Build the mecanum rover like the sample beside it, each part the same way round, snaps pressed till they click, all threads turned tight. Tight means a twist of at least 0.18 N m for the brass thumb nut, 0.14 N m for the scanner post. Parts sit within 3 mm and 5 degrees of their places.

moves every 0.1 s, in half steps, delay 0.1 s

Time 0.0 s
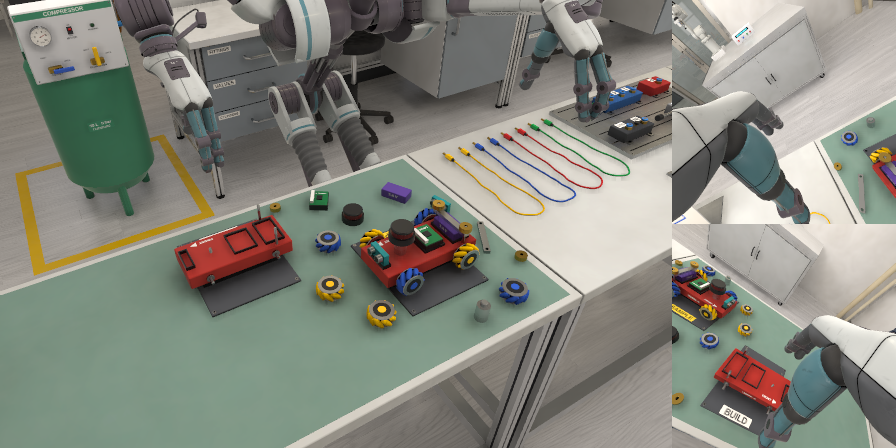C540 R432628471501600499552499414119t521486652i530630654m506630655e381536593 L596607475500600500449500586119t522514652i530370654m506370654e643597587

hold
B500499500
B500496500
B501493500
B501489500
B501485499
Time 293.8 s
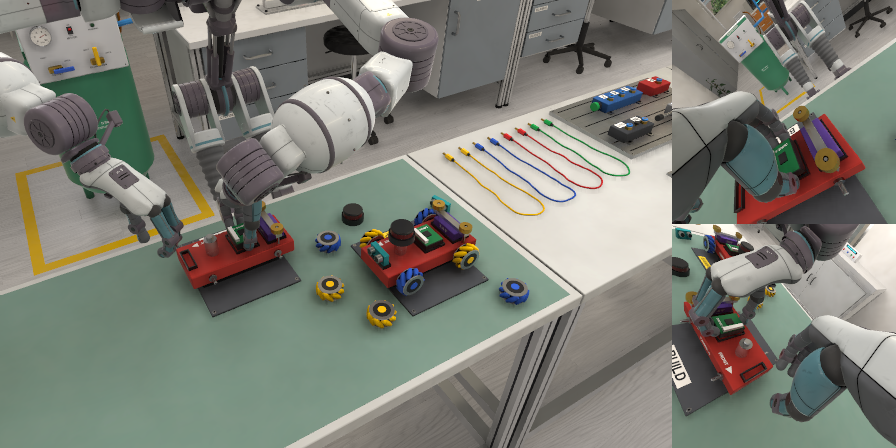C540 R412658435500600500587500451037t522529653i534587655m509587654e288582496 L447671455492600499549503413049t521477653i534408655m509408654e532604513

hold
hold
L498498500
L500496500
hold
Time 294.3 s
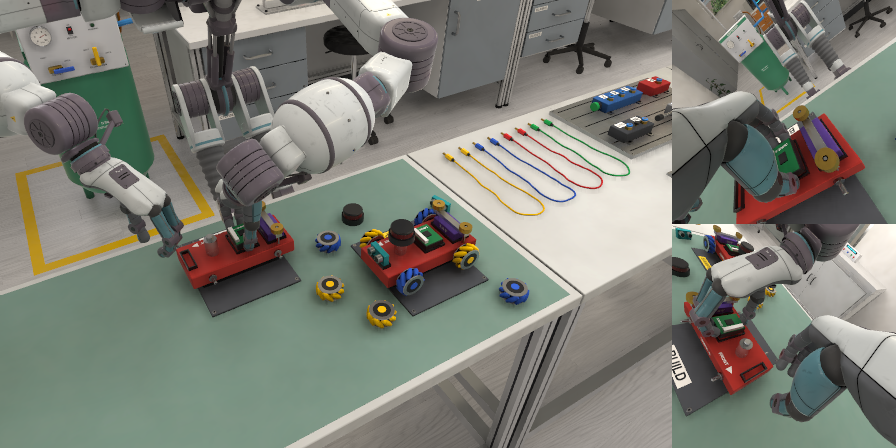C540 R412658435500600500587500451037t522529653i534587655m509587654e288582496 L447671455492600499549503413049t521477653i534408655m509408654e532604513

L500500500
hold
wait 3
L500500502
hold
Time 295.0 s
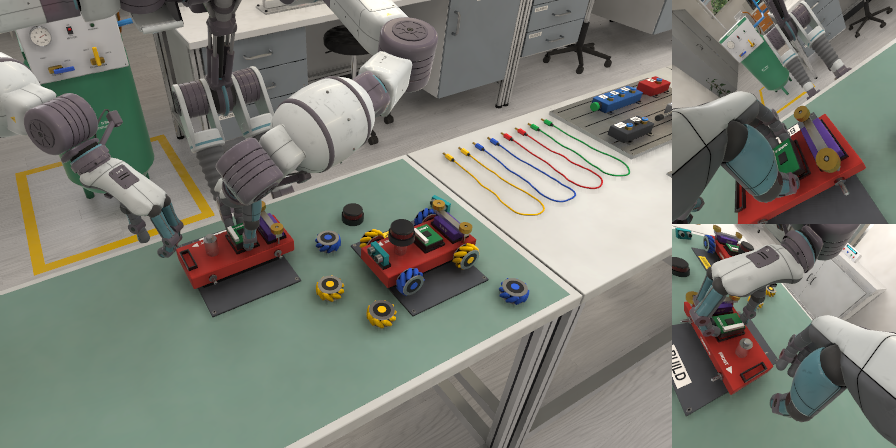C540 R412658435500600500587500451037t522529653i534587655m509587654e288582496 L447671455492600499549503413049t521477653i534408655m509408654e532604513

hold
hold
L502508500
L502514502500498502500
L500512502
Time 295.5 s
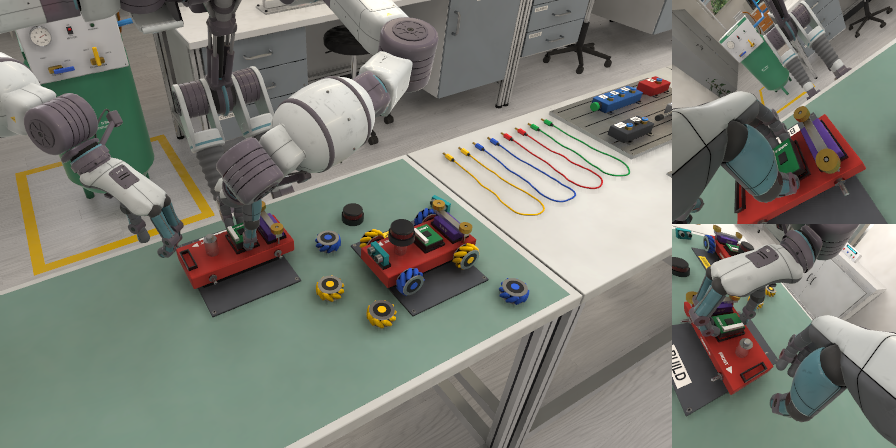C540 R412658435500600500587500451037t522529653i534587655m509587654e288582496 L447672456492600499550503413049t521477653i534408654m509408654e532605514

hold
hold
hold
L502506500t503475495i499512498m499513497
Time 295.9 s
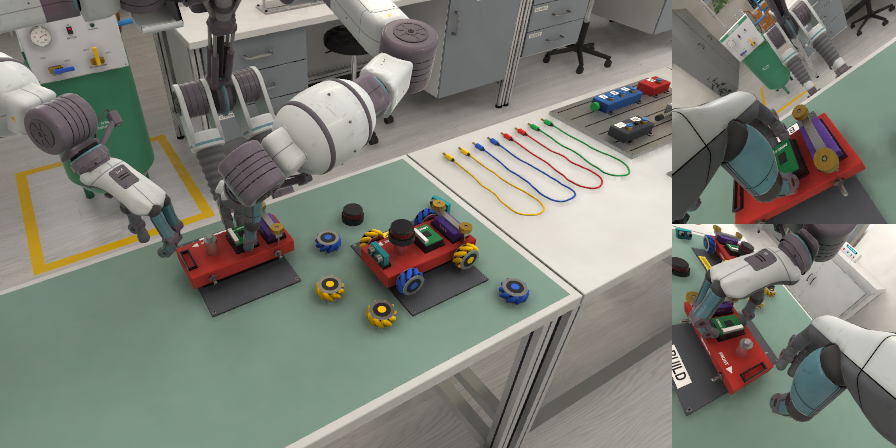C540 R412658435500600500587500451037t522529653i534587655m509587654e288582496 L447672456491600498550503414049t521477653i533408654m509408654e532605514

Lt499500500i500501500m500501500
Lt500501500i500499500m500499500
hold
Lt500499500i500499500m500499500
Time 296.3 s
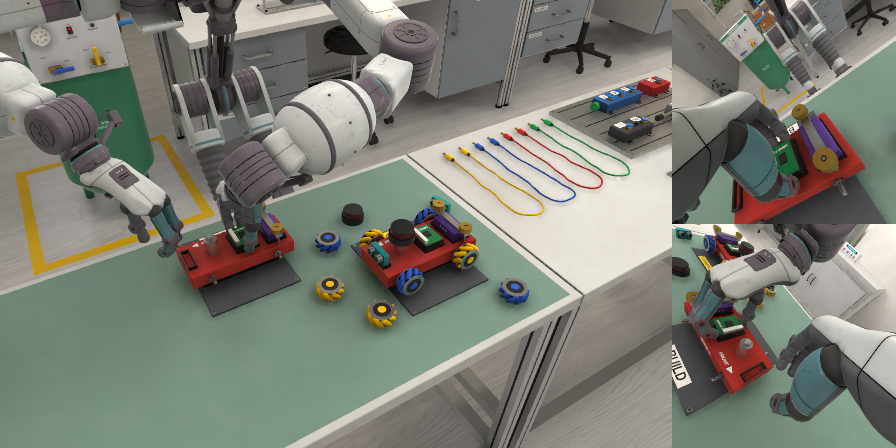C540 R412658436500600500587500451037t522529653i534587655m509587654e288582496 L447672456491600498550503414053t520480653i534406655m509406655e532605514

Lt501500500i500499500m500499500
Lt501504500i500495500m500495500
Lt501508500i500491500m500491500
Lm500493500
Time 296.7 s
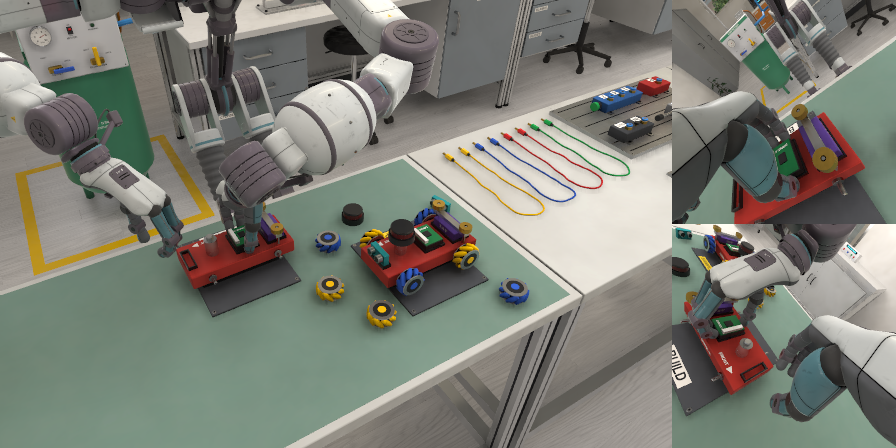C540 R412658436500600500587500451037t522529653i534587655m509587654e288582496 L447672456491600498550503414057t520481653i534403655m509403655e532605514

L500502500502500500500t502506500i500497500m500498500
L500500498504500496500i500502500m500502500
L498494496508500490500i500503500
L496494496508502488500t501500501
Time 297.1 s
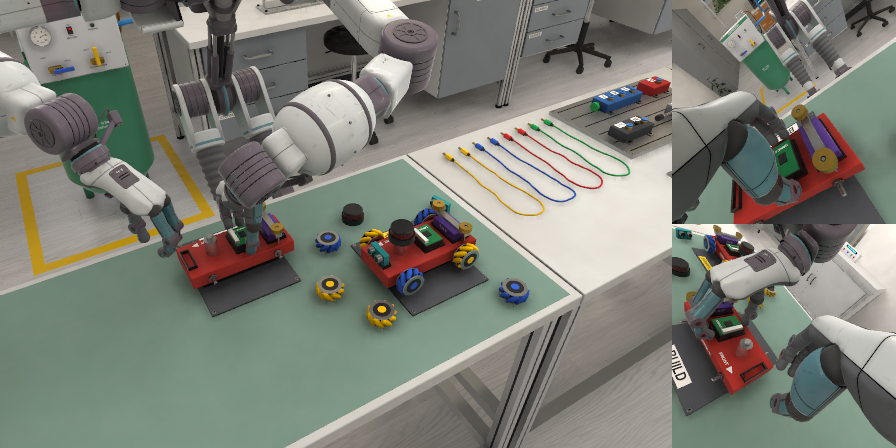C540 R412658436500600500587500451037t522529653i534587655m509587654e288582496 L447672456493600500550503414067t522487653i534399655m509399655e530604512

Lt500497501
Lt499497500
L502502500t499497500
L502502500
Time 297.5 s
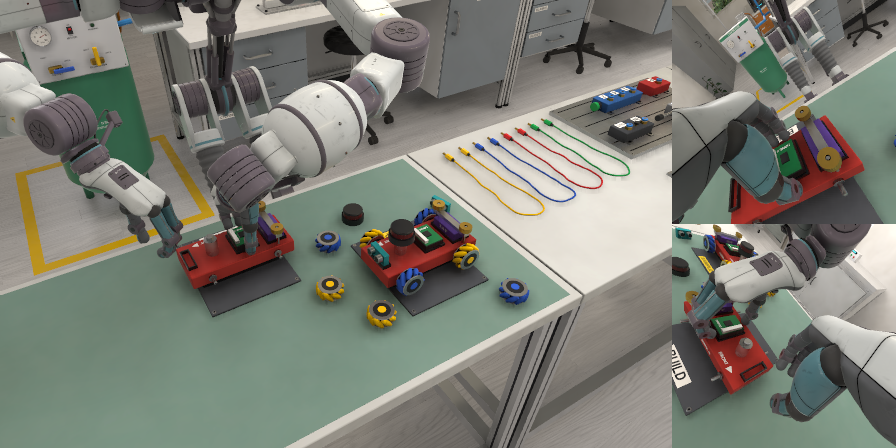C540 R412658435500600500587500451037t522529653i534587655m509587654e288582496 L447672455498600503550504413064t522485653i534400655m509400655e528603511

hold
hold
Lt500499500i500502500m500502500
Lt500496500i500505500m500505500
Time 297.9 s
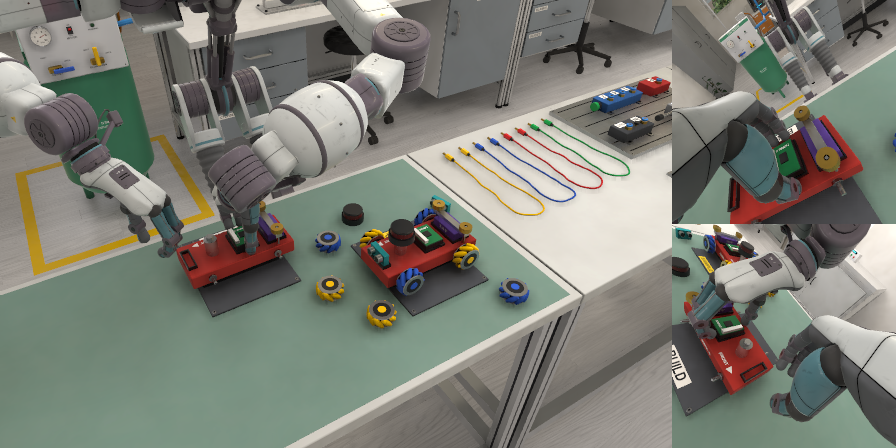C540 R412658435500600500587500451037t522529653i534587655m509587654e288582496 L447672455498600503550504413063t521484653i534400655m509400655e528603511

Li500505500m500505500
Lt500496500i500505500m500505500
Lt500496500i500505500m500505500
Lt500496500i500501500m500501500
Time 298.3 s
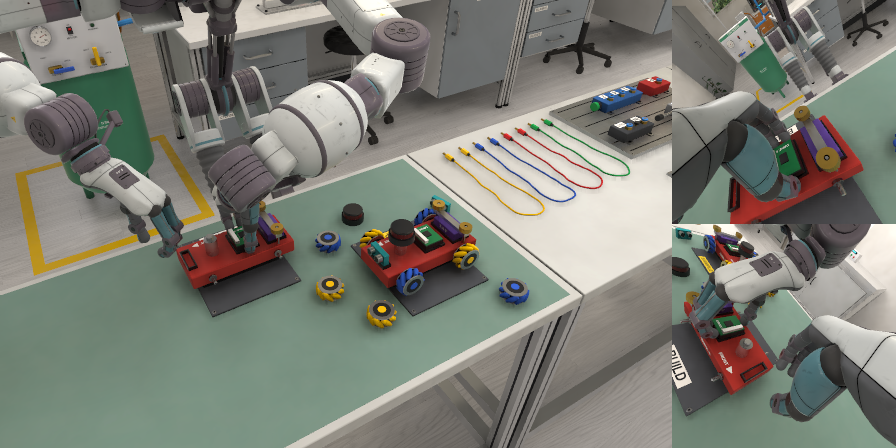C540 R412658435500600500587500451037t522529653i534587655m509587654e288582496 L447672455498600503550504413053t522480654i534406655m509406655e528603511

Lt500493499i500504499m500504499
Lt502475495i499513498m499512496
Lt504458488i498522495m499521493
Lt504453484i498524494m499524492
Lt504453484i498526494m499525492
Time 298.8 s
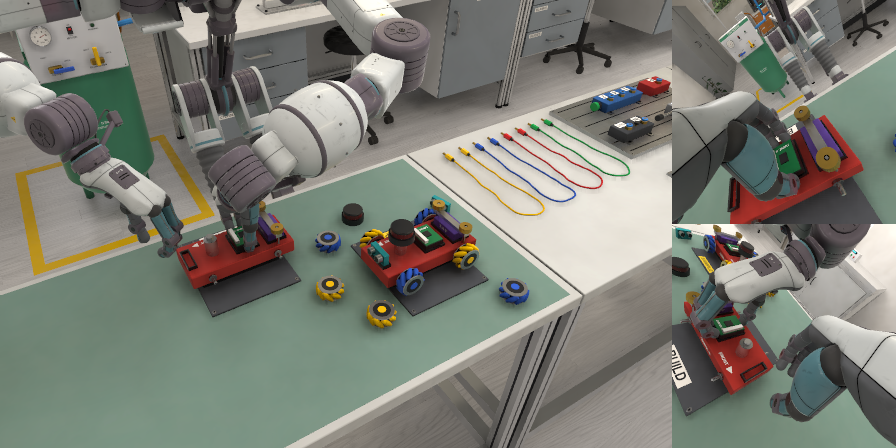C540 R412658435500600500587500451037t522529653i534587655m509587654e288582496 L447672455498600503550504413049t522477653i534407654m509407654e528603511

hold
Lt505453484
hold
hold
hold
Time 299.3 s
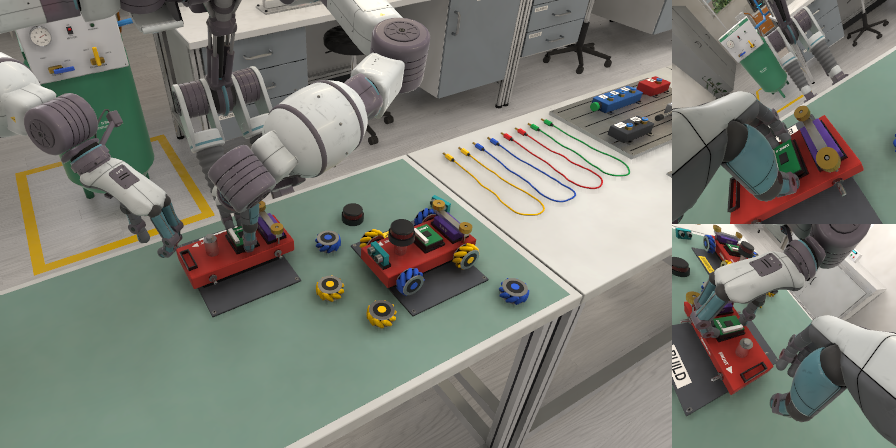C540 R412658435500600500587500451037t522529653i534587655m509587654e288582496 L447672455498600503550504413049t521477653i534407655m509407654e528603511

L500516500
L500532500
L500542502496500498500
L500550502494500496500
